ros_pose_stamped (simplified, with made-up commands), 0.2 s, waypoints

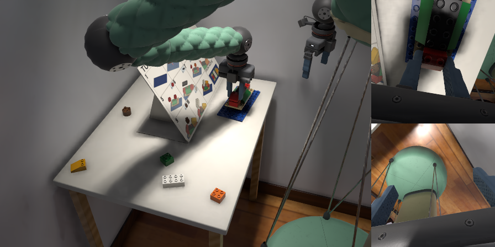R 320 -225 852, 0 0 -100, -1 -100 0, 110. L 492 -14 773, 0 0 -100, -96 -29 0, 30. Base. Camera -154 839 1548, 56 -52 -65, -71 -70 -5
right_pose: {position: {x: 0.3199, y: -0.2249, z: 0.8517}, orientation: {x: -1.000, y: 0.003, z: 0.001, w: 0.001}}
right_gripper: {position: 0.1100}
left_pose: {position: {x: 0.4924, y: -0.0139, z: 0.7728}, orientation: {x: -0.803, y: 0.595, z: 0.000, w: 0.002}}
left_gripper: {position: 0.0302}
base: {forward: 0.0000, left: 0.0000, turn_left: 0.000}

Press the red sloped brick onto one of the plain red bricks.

right_pose: {position: {x: 0.3202, y: -0.2254, z: 0.8515}, orientation: {x: -1.000, y: 0.003, z: 0.001, w: 0.001}}
left_pose: {position: {x: 0.4911, y: -0.0141, z: 0.7676}, orientation: {x: -0.803, y: 0.595, z: 0.000, w: 0.002}}
left_gripper: {position: 0.0000}
base: {forward: 0.0000, left: 0.0001, turn_left: 0.001}
